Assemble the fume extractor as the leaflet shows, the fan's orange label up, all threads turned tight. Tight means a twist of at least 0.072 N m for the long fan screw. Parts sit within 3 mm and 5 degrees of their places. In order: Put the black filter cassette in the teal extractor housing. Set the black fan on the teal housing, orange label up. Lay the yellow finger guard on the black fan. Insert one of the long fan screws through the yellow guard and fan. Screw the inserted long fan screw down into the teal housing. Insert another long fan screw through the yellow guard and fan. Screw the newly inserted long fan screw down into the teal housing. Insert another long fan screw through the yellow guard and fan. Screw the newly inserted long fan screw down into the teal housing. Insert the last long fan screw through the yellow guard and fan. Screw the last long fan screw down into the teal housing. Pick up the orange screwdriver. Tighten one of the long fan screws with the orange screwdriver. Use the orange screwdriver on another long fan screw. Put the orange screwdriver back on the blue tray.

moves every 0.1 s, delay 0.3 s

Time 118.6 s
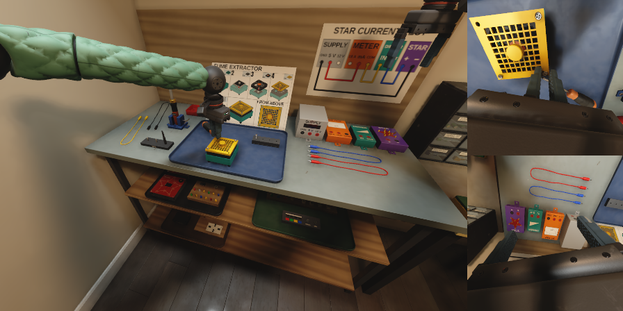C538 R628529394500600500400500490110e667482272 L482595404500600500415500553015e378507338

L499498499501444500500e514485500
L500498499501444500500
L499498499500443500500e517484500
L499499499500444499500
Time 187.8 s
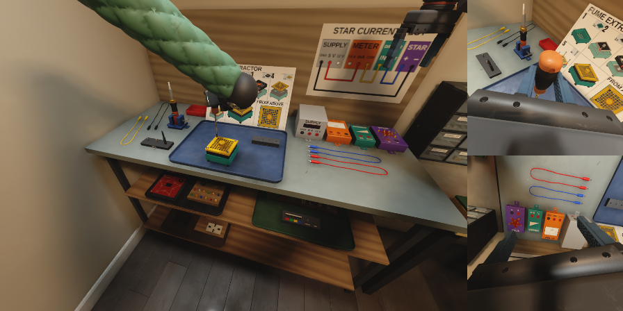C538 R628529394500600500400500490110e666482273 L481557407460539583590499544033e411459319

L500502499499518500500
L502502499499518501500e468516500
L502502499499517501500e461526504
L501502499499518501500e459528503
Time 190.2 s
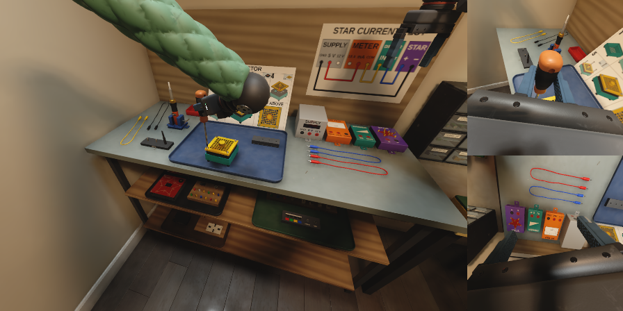C538 R627529394500600500400500490110e666482273 L473555386436540565571499570033e409460319

L498505504
L498505502
L499505499501501499500
L499504498501507500500
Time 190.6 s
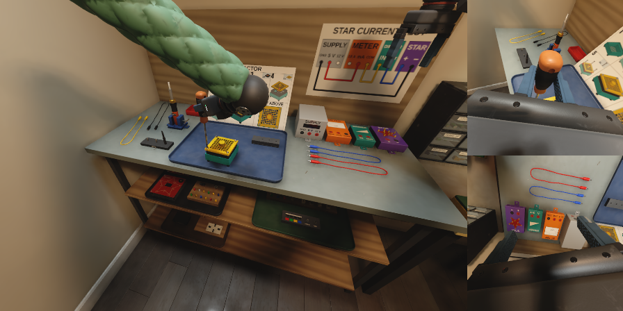C538 R628529394500600500400500490110e666482273 L472556387436539566572499570033e409461320

L499503500500514500500
L499503501499518499500
L499503501498518500500
L500503500498518500500
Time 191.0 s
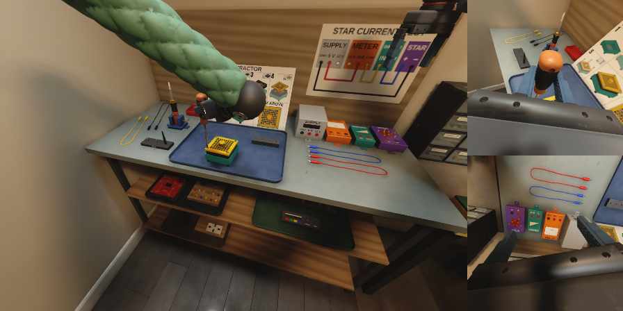C538 R628529394500600500400500490110e666482273 L473557388441538571576498565033e408461321

L500503500498518500500e476503493
L501503500499519500500
L501503499499519501500
L500503499498519500500
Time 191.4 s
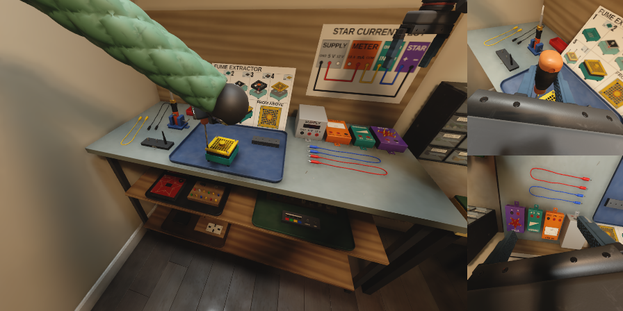C538 R628529394500600500400500490110e666482274 L473557389461539584590498543033e398461317

L500503500498519500500
L500503499498519500500e460522495
L501503498499519501500e455531498
L500502498499518501500
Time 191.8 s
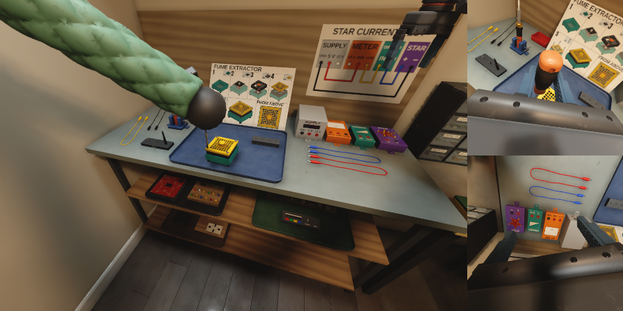C538 R628529394500600500400500490110e666482274 L474558389485538591599498517033e385462312

L500502498499517501500
L500502498499511501500
L500501498
L500493499
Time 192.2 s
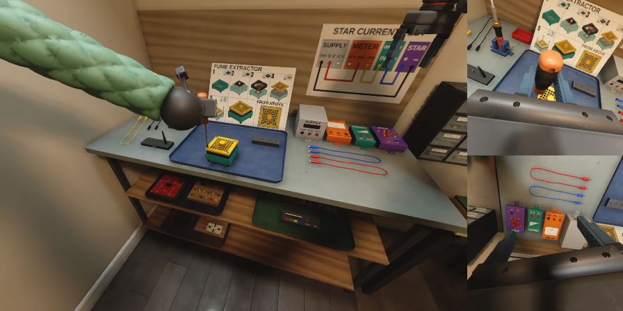C538 R628529394500600500400500490110e666482274 L475557389509538592600498491033e367471308

L501485498498499501500
L508485494499488500500
L516491489500477500500
L523497487500471501500
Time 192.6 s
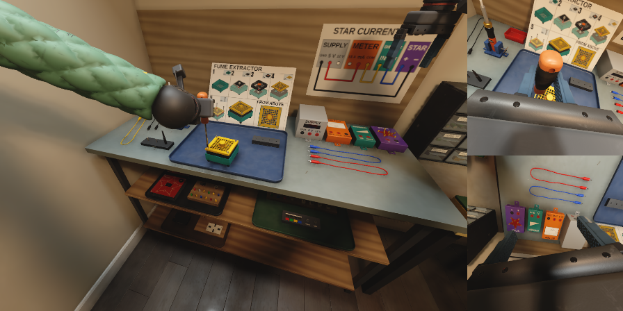C538 R628529394500600500400500490110e666482273 L475556389514539591599499485033e363473306

L524499486500469500500
L522500486501469500500
L520500485501470500500e577494524
L517501485500474500500e573493515
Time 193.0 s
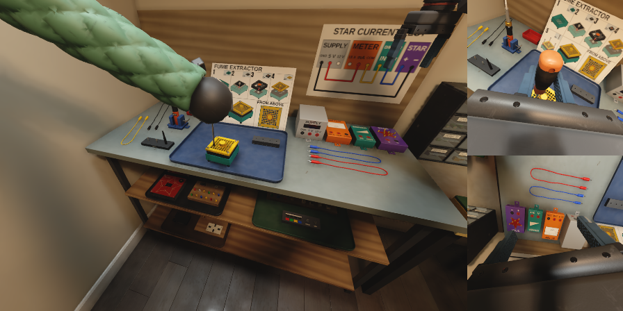C538 R628529394500600500400500490110e667483273 L482553385484540590598499518033e383463312

L514502488500480500500e556497511
L508501493501489500500
hold
hold
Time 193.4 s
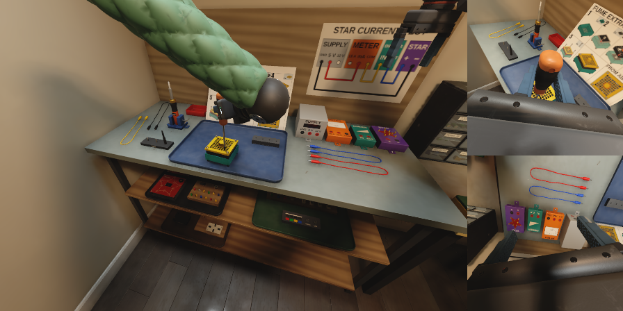C538 R627529394500600500400500490110e666482273 L490554379450540577584499555033e413458319

hold
L499500499
L500501500501501501500
L499503503
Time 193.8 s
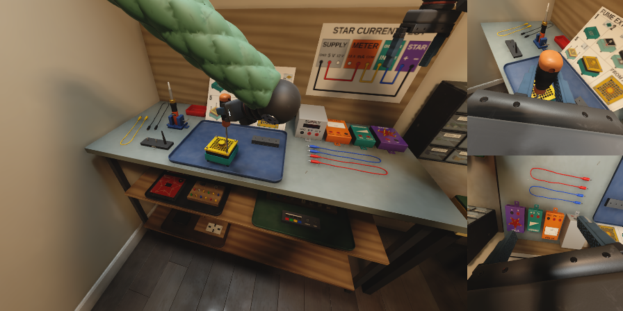C538 R627529394500600500400500490110e666482273 L491555378446539574580499560033e420458320

L499504504
L498505502
L499505499500501499500
L500503498500507500500
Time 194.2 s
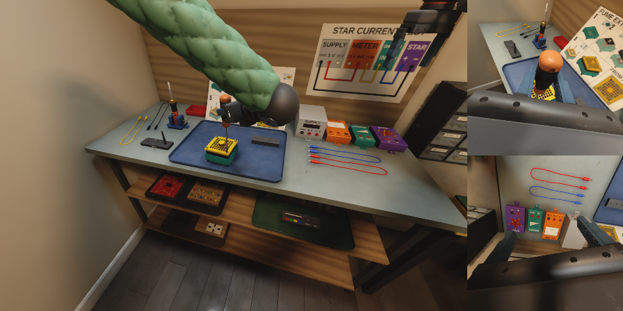C538 R627529394500600500400500490110e666482273 L491556380446538575581499559033e421459321

L500503499499514500500
L499503500498517500500
L499502500498518500500
L500502500499518500500
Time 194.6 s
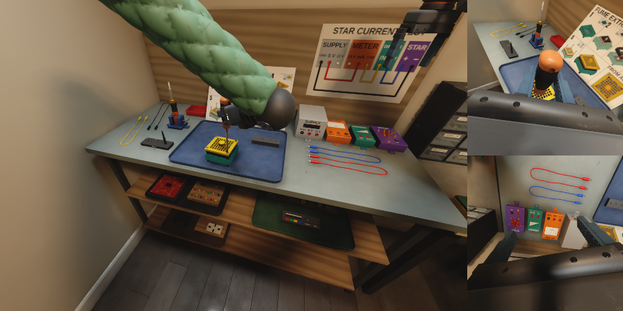C538 R627529394500600500400500490110e666482273 L492557380451537579585498553033e420459322

L500502500499518500500e475503496
L500502500498518501500
L501502499498518501500
L501502498499518501500
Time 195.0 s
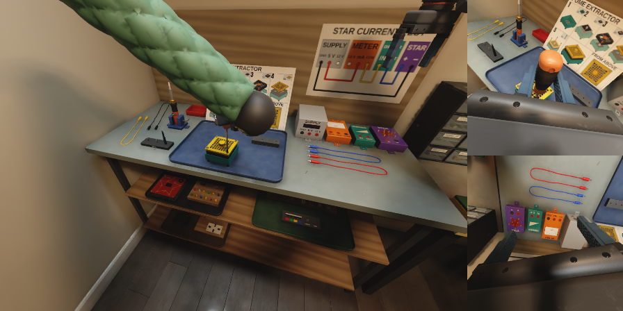C538 R627529394500600500400500490110e666482274 L492557381473538589595498530033e409459319

L500502498499516501500
L499502498498511501500
L499500499
L500493499499501501500
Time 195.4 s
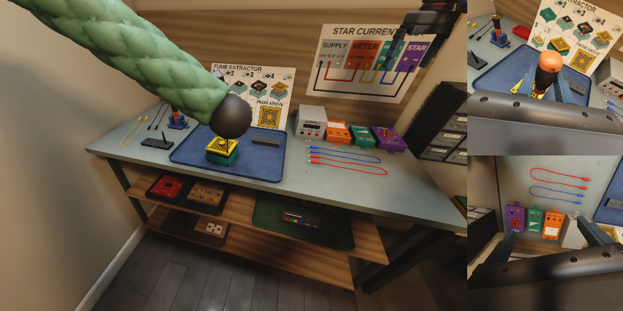C538 R628529394500600500400500490110e666482274 L493557381496537593600498505033e397460316

L500485501499498501500
L502485508500488500500e527490502
L505491515500478500500
L508496520500472500500
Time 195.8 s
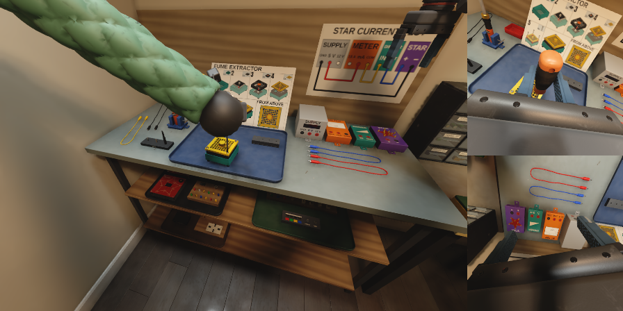C538 R628529394500600500400500490110e666482273 L493556381501539592600499499033e391461314

L508499520500471500500
L507500520501471500500
L506499519501472500500
L505500516501475500500
